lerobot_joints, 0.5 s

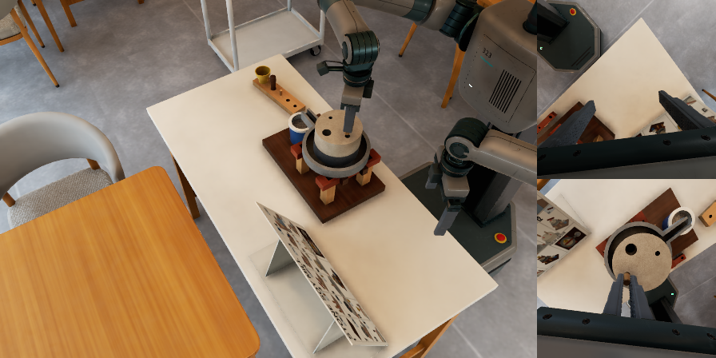R joints 114 25 -94 96 -68 94 -64, 582 -85 307, 0 0 -100, -70 -71 0, 13. L joints 120 44 -106 114 -69 86 34, 529 221 256, 0 0 -100, 54 84 0, 128. Torso joints 618. Base. Camera 1174 585 1258, -27 -53 -81, -87 49 -4
{"right_j1.pos": 113.9, "right_j2.pos": 25.2, "right_j3.pos": -94.1, "right_j4.pos": 96.3, "right_j5.pos": -68.4, "right_j6.pos": 93.8, "right_j7.pos": -64.3, "right_grip.pos": 10, "left_j1.pos": 119.5, "left_j2.pos": 44.3, "left_j3.pos": -106.1, "left_j4.pos": 114.4, "left_j5.pos": -69.3, "left_j6.pos": 86.2, "left_j7.pos": 33.8, "left_grip.pos": 100, "t1.pos": 617.7, "forward.pos": 0.0, "left.pos": 0.0, "turn_left.pos": 0.0}

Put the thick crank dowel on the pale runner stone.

{"right_j1.pos": 113.5, "right_j2.pos": 25.5, "right_j3.pos": -94.3, "right_j4.pos": 97.1, "right_j5.pos": -68.8, "right_j6.pos": 93.3, "right_j7.pos": -63.9, "right_grip.pos": 0, "left_j1.pos": 119.5, "left_j2.pos": 44.3, "left_j3.pos": -106.1, "left_j4.pos": 114.4, "left_j5.pos": -69.3, "left_j6.pos": 86.2, "left_j7.pos": 33.8, "left_grip.pos": 100, "t1.pos": 617.7, "forward.pos": -0.1, "left.pos": 0.1, "turn_left.pos": 0.0}
